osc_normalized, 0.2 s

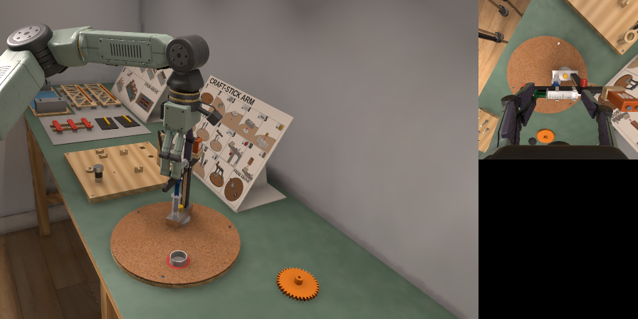R 626 -134 166, 0 0 -100, 93 36 0, 80. Base. Camera 82 -665 560, 74 51 -44, 61 -78 13

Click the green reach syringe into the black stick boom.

[0.000, 0.000, 0.000, 0.000, 0.000, 0.000, -0.56, 0.000, 0.000, 0.000]
